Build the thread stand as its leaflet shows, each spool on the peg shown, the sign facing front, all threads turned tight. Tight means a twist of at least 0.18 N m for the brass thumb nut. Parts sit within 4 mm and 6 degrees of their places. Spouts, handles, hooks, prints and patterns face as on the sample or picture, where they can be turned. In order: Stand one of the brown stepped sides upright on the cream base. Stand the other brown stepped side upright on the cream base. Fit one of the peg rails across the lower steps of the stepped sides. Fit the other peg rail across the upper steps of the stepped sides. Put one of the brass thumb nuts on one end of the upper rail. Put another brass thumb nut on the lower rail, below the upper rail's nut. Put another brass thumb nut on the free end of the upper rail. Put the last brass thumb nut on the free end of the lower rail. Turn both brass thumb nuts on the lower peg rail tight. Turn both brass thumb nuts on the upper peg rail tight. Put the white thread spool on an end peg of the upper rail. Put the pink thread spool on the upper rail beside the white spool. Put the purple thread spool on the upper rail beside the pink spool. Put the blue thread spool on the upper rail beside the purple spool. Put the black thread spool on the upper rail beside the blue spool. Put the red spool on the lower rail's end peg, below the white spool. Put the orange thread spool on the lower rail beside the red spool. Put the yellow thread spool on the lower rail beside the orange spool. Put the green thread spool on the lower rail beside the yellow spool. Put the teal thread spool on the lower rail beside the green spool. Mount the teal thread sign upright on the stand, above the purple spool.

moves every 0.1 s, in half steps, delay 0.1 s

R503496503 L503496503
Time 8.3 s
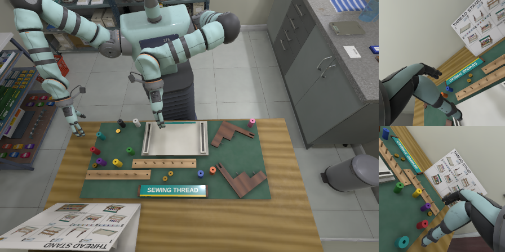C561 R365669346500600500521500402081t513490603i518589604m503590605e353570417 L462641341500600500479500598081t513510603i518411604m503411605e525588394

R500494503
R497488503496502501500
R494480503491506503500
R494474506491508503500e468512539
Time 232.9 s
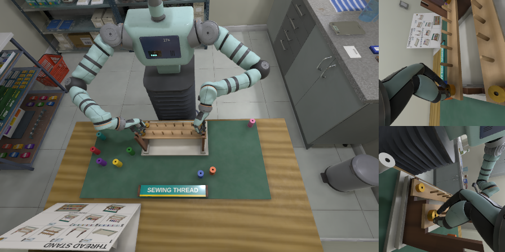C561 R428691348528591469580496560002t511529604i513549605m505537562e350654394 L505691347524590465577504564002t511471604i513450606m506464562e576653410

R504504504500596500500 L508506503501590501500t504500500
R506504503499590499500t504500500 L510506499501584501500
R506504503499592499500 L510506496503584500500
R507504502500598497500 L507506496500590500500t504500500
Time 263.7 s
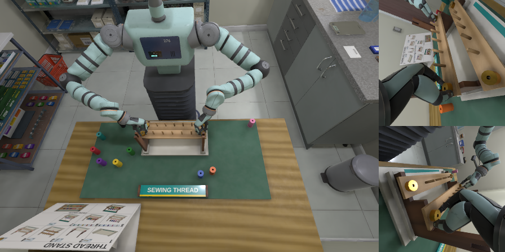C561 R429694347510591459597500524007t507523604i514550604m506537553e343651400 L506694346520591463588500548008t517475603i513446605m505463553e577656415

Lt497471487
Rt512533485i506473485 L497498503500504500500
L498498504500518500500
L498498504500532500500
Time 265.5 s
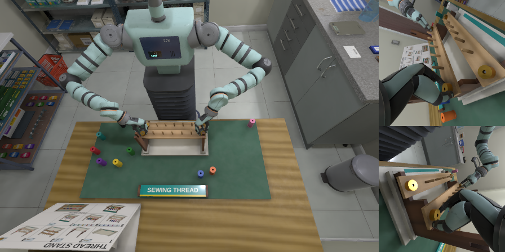C561 R429694347510590459597500524011t509521604i513552605m506538553e343651399 L505694347514591460594500533011t517476604i513443606m505462553e579653415

Rt502497500i500504500 Lt499504500i500496500
Rt503495500i500508500m500501503 Lt498506500i500496500m500501504
Rt504496500m500498506 Lt496507501m500502506
Rt503498500m499498506 Lt497503501m500501506
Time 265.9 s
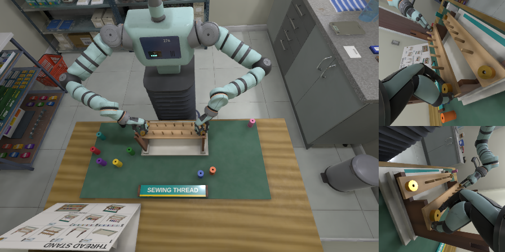C561 R429693347510590459597500524017t510518604i513556605m506538553e343651399 L505694347514591460594500533016t516480604i513440606m505463553e579653415

Rt501501500m499499506 Lm500500505
Lm500499504
Rt500501500m500500503 Lm500500502
Lm500500502
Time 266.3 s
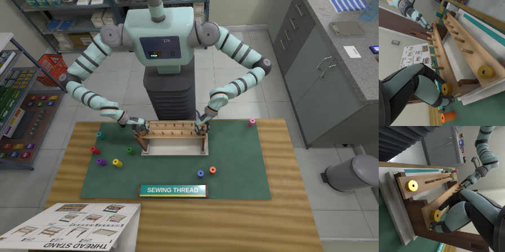C561 R429693347510590459597500524019t512517604i513561605m505537561e343651399 L505694347514591460594500533019t513483605i513438606m505464560e579653415

hold
R499498501500498500500
R497498503500488500500 L499496501500486500500
R497496506500476500500 L499498501500468500500
R497496503500466500500 L497498500500458500500
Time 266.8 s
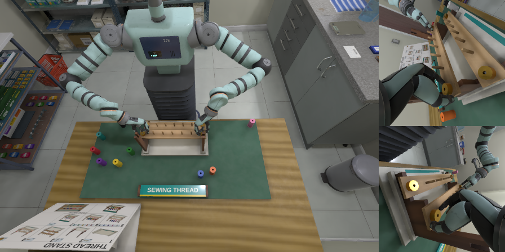C561 R429694347512591459596500528019t512517604i513561605m505536562e344651399 L505694347515591461593500537019t513483605i513438606m505464562e578654415

R496498501500462500500 L496498501500454500500
R497498500500470500500 L497496500499462499500
R500496500500480500500 L499496501499474499500
R500496503500490500500 L499496501
